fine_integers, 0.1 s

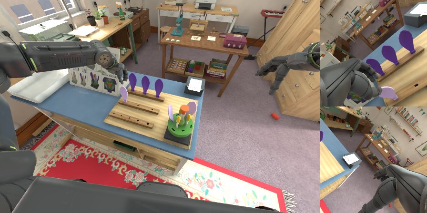R 476 -309 332, 0 0 -100, 100 0 0, 81, tips 13 -10 103, 18 89 104, 3 90 105, -11 90 102, -24 88 86. L 596 265 184, -14 1 -99, -98 12 14, 18, tips 13 -24 104, 20 -54 105, 5 -54 105, -8 -34 55, -18 -33 50. Base. Head 7 52. Camera 128 9 588, 61 7 -79, 12 -99 0
47628,-30882,33161,-22182,-22226,4,8060,1253,-1035,10329,1775,8899,10427,330,8962,10528,-1055,8990,10218,-2367,8784,8576,59632,26531,18352,20133,-22791,-1511,1781,1272,-2394,10401,1979,-5437,10513,543,-5433,10502,-841,-3398,5519,-1822,-3264,5034,0,0,0,1202,9022

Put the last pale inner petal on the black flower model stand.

47629,-30871,33161,-22185,-22228,15,8060,1252,-1034,10330,1776,8898,10428,330,8961,10529,-1056,8989,10218,-2368,8783,8577,59960,27962,16289,19011,-23797,-1581,1805,1283,-2372,10404,1978,-5433,10516,471,-5360,10518,-844,-3403,5520,-1804,-3257,5038,3,-24,2,1200,9022
